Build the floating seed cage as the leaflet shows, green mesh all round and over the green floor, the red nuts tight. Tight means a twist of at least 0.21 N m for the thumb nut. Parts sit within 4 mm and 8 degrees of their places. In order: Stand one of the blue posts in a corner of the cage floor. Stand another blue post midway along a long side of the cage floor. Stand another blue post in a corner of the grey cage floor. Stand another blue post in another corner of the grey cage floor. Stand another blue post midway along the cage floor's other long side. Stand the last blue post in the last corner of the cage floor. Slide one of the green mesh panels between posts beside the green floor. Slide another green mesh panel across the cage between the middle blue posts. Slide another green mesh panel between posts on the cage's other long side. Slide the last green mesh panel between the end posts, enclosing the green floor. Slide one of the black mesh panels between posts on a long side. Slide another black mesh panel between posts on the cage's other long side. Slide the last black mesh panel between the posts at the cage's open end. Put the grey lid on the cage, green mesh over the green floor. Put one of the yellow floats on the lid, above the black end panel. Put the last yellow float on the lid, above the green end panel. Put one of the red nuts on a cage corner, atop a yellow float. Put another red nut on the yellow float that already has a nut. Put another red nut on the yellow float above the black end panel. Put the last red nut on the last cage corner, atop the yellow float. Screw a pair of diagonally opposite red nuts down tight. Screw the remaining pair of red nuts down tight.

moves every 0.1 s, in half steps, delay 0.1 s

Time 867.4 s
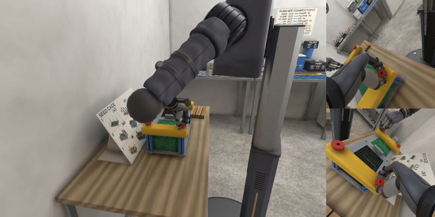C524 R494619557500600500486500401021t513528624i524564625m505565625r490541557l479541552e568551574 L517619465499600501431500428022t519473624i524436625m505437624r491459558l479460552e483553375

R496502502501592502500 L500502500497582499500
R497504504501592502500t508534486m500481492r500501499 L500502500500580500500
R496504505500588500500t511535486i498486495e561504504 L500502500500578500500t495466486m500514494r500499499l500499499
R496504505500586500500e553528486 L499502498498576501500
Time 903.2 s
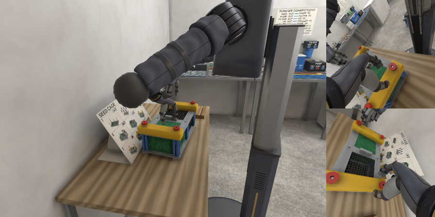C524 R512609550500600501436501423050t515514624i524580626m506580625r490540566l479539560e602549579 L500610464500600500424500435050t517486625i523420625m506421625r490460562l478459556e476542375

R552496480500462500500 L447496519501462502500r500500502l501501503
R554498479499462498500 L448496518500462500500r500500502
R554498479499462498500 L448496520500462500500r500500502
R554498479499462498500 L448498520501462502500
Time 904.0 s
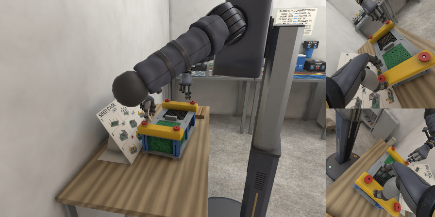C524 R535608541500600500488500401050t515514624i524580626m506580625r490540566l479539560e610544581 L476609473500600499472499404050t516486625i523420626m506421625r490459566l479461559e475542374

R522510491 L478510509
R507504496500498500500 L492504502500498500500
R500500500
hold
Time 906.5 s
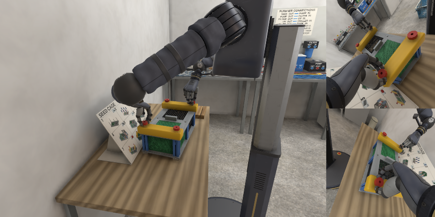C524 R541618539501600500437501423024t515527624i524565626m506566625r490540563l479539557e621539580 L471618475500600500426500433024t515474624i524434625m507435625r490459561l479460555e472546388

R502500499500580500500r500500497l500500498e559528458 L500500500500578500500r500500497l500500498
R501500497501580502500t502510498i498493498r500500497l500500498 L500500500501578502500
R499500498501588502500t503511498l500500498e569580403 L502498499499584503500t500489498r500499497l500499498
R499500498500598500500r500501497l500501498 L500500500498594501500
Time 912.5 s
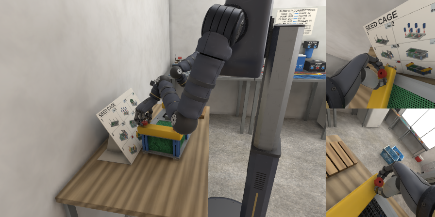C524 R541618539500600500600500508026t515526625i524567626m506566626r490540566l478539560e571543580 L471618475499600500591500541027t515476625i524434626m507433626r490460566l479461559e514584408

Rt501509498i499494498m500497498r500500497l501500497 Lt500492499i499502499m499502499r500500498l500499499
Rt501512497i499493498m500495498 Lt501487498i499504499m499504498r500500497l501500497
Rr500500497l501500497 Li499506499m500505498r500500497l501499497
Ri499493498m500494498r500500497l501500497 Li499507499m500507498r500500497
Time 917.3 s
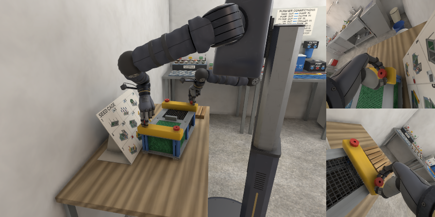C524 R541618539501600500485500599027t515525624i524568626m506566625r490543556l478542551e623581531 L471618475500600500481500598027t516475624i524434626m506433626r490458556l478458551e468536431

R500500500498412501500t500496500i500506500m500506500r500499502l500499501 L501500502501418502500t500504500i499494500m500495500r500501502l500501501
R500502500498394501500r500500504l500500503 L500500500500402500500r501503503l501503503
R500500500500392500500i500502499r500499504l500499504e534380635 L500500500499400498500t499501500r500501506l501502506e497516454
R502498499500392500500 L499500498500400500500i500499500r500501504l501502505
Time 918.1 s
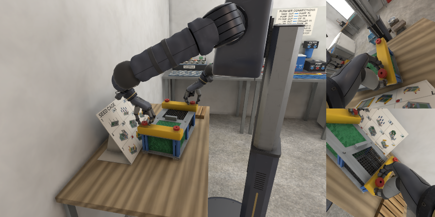C524 R541619539501600501400501499037t515521624i524573625m507573625r490540564l479539558e631542574 L470618475500600500400500506037t515479624i523427626m506427626r490460563l478461557e467542413

R500498504498434501500r500500502 L502498499500438500500r500500502l500500502
R499498503498442501500l500500501 L502500499502448499500r500500502
R499498503498444501500 L500500500502450499500l501500501e505498453
R499500503500444500500 L500500500500450500500
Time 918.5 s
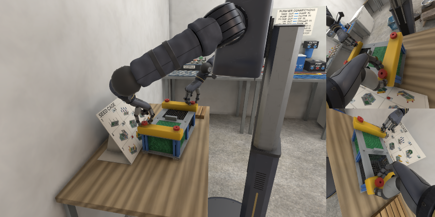C524 R541618539501600500413501451037t515521624i524573625m507573625r490540566l479539559e623531582 L471618475500600500408500461037t515479624i523427626m506427626r490460565l478461559e468543400

R500500500500442500500 L499500498501448502500
R501500497498440501500 L501500497501446502500
R501498497498440501500 L502500499502446499500
R499498498500432500500 L500500500502438499500
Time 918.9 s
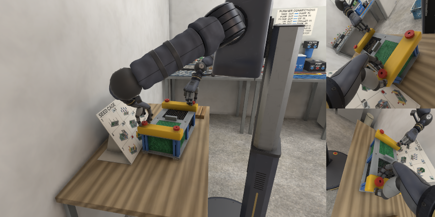C524 R541618539500600500442500419037t515521624i524573625m507573625r490540566l479539560e617531584 L471618475499600500431499428037t515479624i523427626m506427626r490460566l479461559e470543390

R498500501500422500500e449528502 L500500500500428500500e508486455
R499500498500418500500 L502500499500426500500e512490458
R500500500500418500500 L503500501500426500500e530522458
R500500500499420498500 L503500501502426499500e551556460
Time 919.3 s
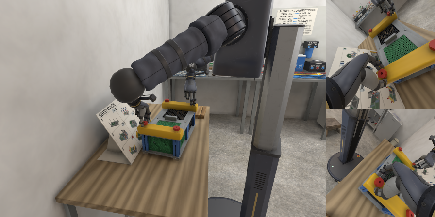C524 R541618539500600500496500400037t515521624i524573625m507573625r490540566l479539560e608537585 L471618475499600499477499403037t515479624i523427626m506427626r490460566l479461559e472541380

R500500500500416500500 L502500499502422499500e571580468
R500500500502408499500 L499500498500414500500e577586483
R500500500502402499500 L497502499498406501500
R500500500502396499500e418510489 L496502500498402501500
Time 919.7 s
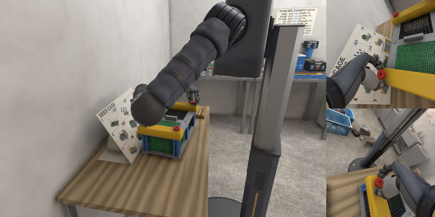C524 R541618539500600500559500419037t515521624i524573625m507573625r490540566l479539560e593543583 L471618475500600500537500407037t515479624i523427626m506427626r490460566l479461559e486556373

R500502500500392500500 L497500499498400501500
R498502501500392500500 L498500501498398501500
R500502500502392499500e434496487 L500502500498398501500
R502500499503392501500e425468494 L502502499498398501500
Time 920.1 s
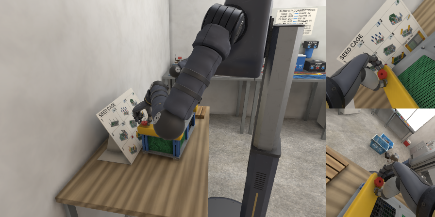C524 R540618539500600499599500487037t515521624i524573625m507573625r490540566l479539560e577545580 L470618475500600501591500457037t515479624i523427626m506427626r490460566l479461559e500572381

R499500498501392502500e413440498 L502502499498398501500
R500500500500392500500e416434494 L502502499497398499500
R501500502501414497500 L503502501497418499500
R502500499501458497500 L504502503497458499500
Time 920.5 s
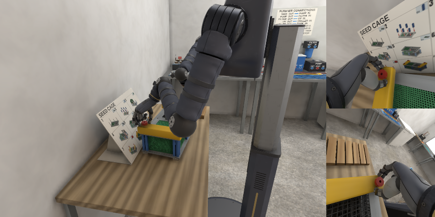C524 R540618539500600500578500563037t515521624i524573625m507573625r490540566l479539560e560534579 L470618475500600501595500530037t515479624i523427626m506427626r490460566l479461559e512583402

R502500499500490500500
hold
L502500499
hold
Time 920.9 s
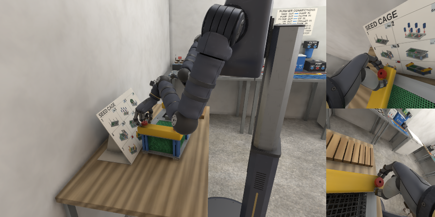C524 R540618539500600500571500571037t515521624i524573625m507573625r490540566l479539560e557533578 L471618475500600500591500541037t515479624i523427626m506427626r490460566l479461559e515585408

hold
Rt500505500i500496500m500495500 Lt500495500i500506500m500506500
R502500499
Rt500505500i500496500m500495500 Lt500495500i500506500m500506500
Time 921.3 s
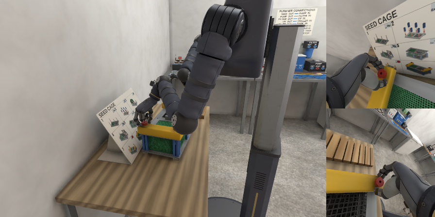C524 R540618539500600500571500571033t515523624i524571625m507570625r490540566l479539560e557533578 L471618475500600500591500540032t515477624i524430626m506431626r490460566l479461559e515585408

Rt500504500i500496500m500495500 Lt500495500i500506500m500501500
Rt500504500i500496500m500495500 Li500501500
Rt500499500i500496500m500499500 Lt500497499i500502499m500503499
Rt500503499i499500500m500498499 Lt501492498i499504498m500506498r500500498l500500498
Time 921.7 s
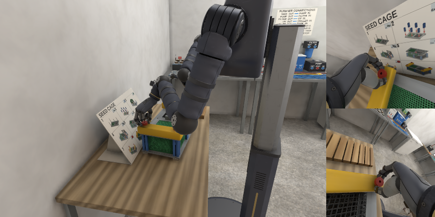C524 R541618539500600500571500571026t515526625i524567625m507567626r490540566l479539560e557533578 L471618475500600500591500540027t515474625i524433626m506432626r490460566l479461559e515585408

Rt501508498i499499499m499496498r500501498l500501499 Lr500500497
Rt501512497i499497499m499494498r500500497l501500497 Li499506499m500507498r500500497l501500497
Rr500500497l501500497 Lm500506498r500500497
Rt501510498i500496499r500500497l501501497 Lt501492498r500500497l501500498
Rr500500497l501500497 Lr500500497l500500498
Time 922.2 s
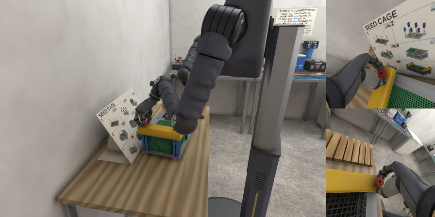C524 R540618539500600500571500571024t515527624i523567625m506566626r490540563l479539557e557533578 L471618475500600500591500540025t515474624i524434626m507433626r490460562l479461556e515585408

Rr500500497l500500498
Rr500500497l500500498 Lr500499497l500500498
R500500500500520500500 L500500500500520500500
R501500502500562500500r500501497l500501498 L500500500500560500500e471484436
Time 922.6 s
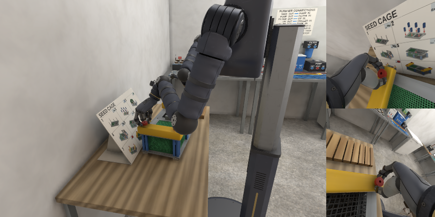C524 R540618539500600500571500571024t515527624i524567625m506566626r491540560l479539554e557533578 L471618475500600500591500540025t515474624i524434626m507433626r490460559l479461554e515585408

R500500500500596500500 L500500500500590500500t500492498i500504499r500499499l500499499
R500500500500606500500l500501498 L500500500500600500500e447458399
R502500499500608500500t502511497i499496499m500494498r499501499 L500500500500600500500t499490498r499499499l500499499
R503500501500608500500l500501499e558498521 L500498500500602500500t499489498i499505499r499499499l500499499
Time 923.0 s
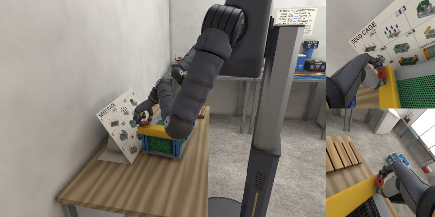C524 R540618539500600500599500517024t515527624i524567625m506566626r491541557l479541552e564535581 L471618475500600499599500483024t516474624i524435625m507434625r490459557l479460553e506579391

R503500501498608501500t501511497r499502499 L500498500502602499500t499488497m499506498l500499499
R502500499498606501500 L500500500502602499500r500499499l500499499
R502500499500604500500 L500500500502600499500m500506498r500499499
R502500499500598500500e576484517 L500500500502594499500
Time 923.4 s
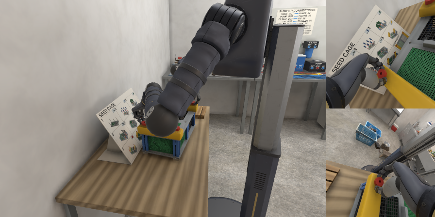C524 R540618539500600500580500439024t515527624i524567625m506565625r490543556l478542551e578535585 L471618475500600499559499419024t516473624i524435626m506434625r490458556l478458551e493564375

R502500499498592501500 L500500500502588499500e430424505
R502500499499586503500 L498498501502582499500
R502500499501582502500 L497498499500576500500
R502500499500582500500 L498500501500578500500
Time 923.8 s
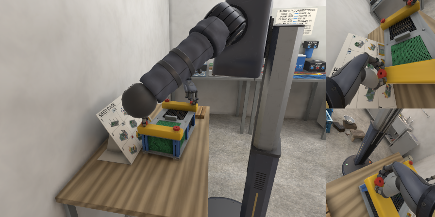C524 R540618539500600500520500402024t515527624i524566625m506565625r490543556l478542551e595532588 L471618475499600500496500400024t516473624i524435626m506434625r490457556l478458551e479549375

R502500499500586500500 L498500501499584498500
R502500499501586502500 L498498501499584498500
R502500499501574502500 L499498503502572499500
R502500499500560500500 L499498503500558500500t497489497
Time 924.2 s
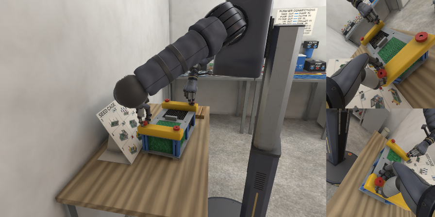C524 R541618539501600500457501410024t514527624i524566625m506565625r490543556l478542551e609527588 L471618475499600500440499420024t516473624i524435626m506434625r490457556l478458551e474547385

R499500498500552500500 L499498503500552500500
R499500498500552500500 L499498503499550498500
R501500497500552500500e532510488 L499498503498550501500
R501500497500552500500 L499500503498548501500
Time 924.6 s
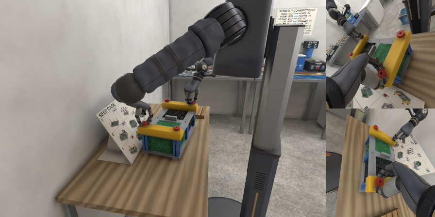C524 R541618539501600500424501435024t514527624i524566625m506565625r490543556l478542551e615525587 L471618475500600501413500451024t516473624i524435626m506434625r490457556l478458551e471548395

R499500498500552500500e534524482 L501498502500548500500
R499500498500552500500 L501498502500550500500
R499500498500562500500 L499500503498558501500
R499500498500574500500 L502500504498570501500e494488566
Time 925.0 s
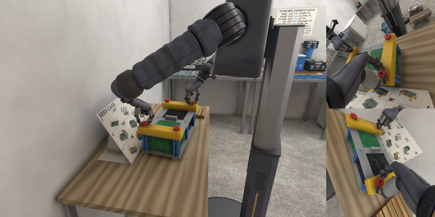C524 R541618539501600500405501469024t513527624i523566625m506566625r490543556l478542551e622529583 L471618475500600501401500485024t516473624i524435626m506434625r490457556l478458551e470547404

R500500500501582502500 L502500504498578501500e492478572
R498500501503594501500 L502500504498588501500
R497500499502604499500 L501500502498598501500
R498500501500610500500 L502500504498602501500e503482562
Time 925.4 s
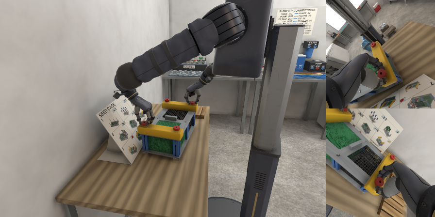C524 R541618539500600500404500529024t513527624i523566625m506565625r490543556l478542551e626541577 L471618475500600501409500541024t516473624i524435626m506434625r490457556l478458551e469543418

R498500501502610499500 L502500504498604501500
R498500501502610499500 L502500504498604501500
R500500500501600497500t504511497m500495498e454600407 L502500504498594501500e494464537
R502500499501560497500 L502500504498556501500
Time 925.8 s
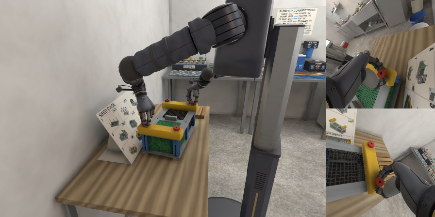C524 R540618539499600500455500589024t513526624i523566625m506565625r490543556l478542551e622566559 L470618475500600500463500593024t516473624i524435626m506434625r490457556l478458551e469540429

R500500500501520497500
L504498503500504500500t497493499i499504499m500504499
Lt497492498m500505498
Lt497490497i499505498m500506498
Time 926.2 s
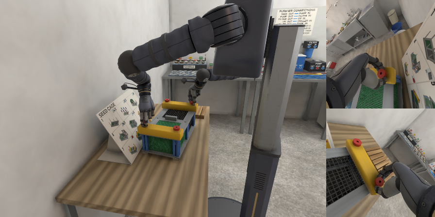C524 R541618539499600500480500598024t515527624i523566625m506565625r490543556l478542551e618573552 L470618475500600500487500599024t515473624i524435626m506434626r490457556l478458551e468536432

Rt502508499i500497500m500497499 L504500503500498500500t498493498i500504499m500504499
R500500500499496498500t500502500i500499500m500499500 L504500503500496500500t500498500i500501500m500501500
R500500500499492498500t500499500i500501500m500501500 L504500503500494500500t500501500i500499500m500499500
R500500500500490500500t500498500i500503500m500502500 L503500501500492500500t500502500i499498500m500498500
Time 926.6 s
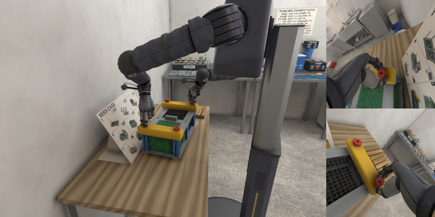C524 R541618539500600500479500598025t515526624i524566625m506565625r490543556l478542551e618573552 L470618475500600500486500599025t515474624i524435626m507433626r490457556l478458551e468536432

R499500498500482500500t500497500i500504500m500504500 L501500502500480500500t500504500i499496500m500497500
R500500500500446500500t500497500m500504500 L501500502501446502500t500505500i500495500m500496500
R500500500500408500500e536406587 L503500501501416502500i500494499m500496499r500501502l500500503e500514478
R502500499500394500500m500504500r500499502l500499501 L502500499500404500500r500502506l501502505
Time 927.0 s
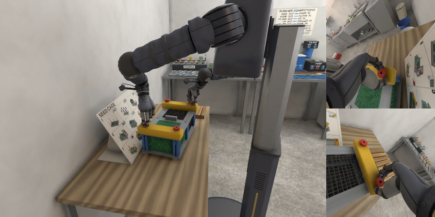C524 R540618539500600500459500591032t514523624i524570625m506569626r490543556l478542551e621568558 L471618475500600500466500594033t515477624i524430626m507429626r490457556l478458551e468537430

R502500499500392500500i500501500m500503500r500500504l500499504 L500498500500400500500i500498500r500501504l501503504
R502500499497390499500t501499500i500502500r500499503l500499503 L499500498502400499500r500503504l501502504e494514440
R502500499497394499500r500498506l501499505 L496500497502404499500i500501500r500502503l500501504
R502500499498410501500r500499505l500500503 L498500496502418499500i500501500r500501503l500500503
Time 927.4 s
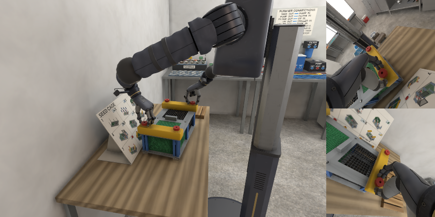C524 R540619539501600500406500533035t515522624i524572625m506573625r490542559l478541554e626543576 L471618475499600500411499545038t515480624i524426625m507427625r490460561l479461556e467541421

R500500500498424501500r500499505l500500503 L499500498502432499500
R501500502500432500500r500500502 L500498500500438500500r500499502e501502445
R502498504500440500500r500500501l501500501 L500500500500444500500
R499500503498446501500 L500500500500452500500
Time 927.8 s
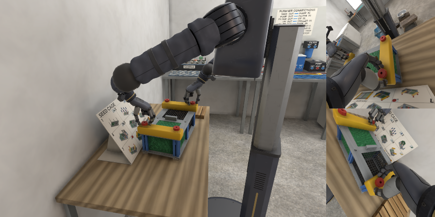C524 R541619539501600501404501472036t515521624i524573625m506573625r490540565l478540558e623530583 L471618475500600500400500491038t515480624i524427625m507427625r490460564l478461559e467543408

R498500501498450501500r500500501 L500500500502454499500r500500501
R500500500500450500500l500499501 L500500500502454499500
R500500500500446500500e466490513 L501500497500452500500
R500500500499442498500 L502500499500448500500e506494452
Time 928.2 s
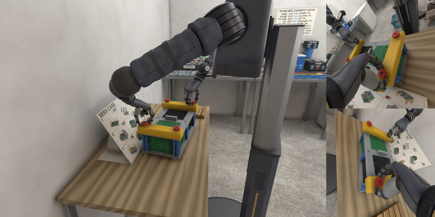C524 R541619539500600501422500438036t515521624i524573625m506573625r490540566l479540558e617526586 L471618475500600500411500455038t515480624i524427625m507427625r490460566l478461559e469543398

R499498498499440498500l501500501 L500500500501446502500
R501498497498438501500 L500500500501444502500
R501500497498430501500 L502500499502436499500
R499500498500422500500 L501500497500428500500
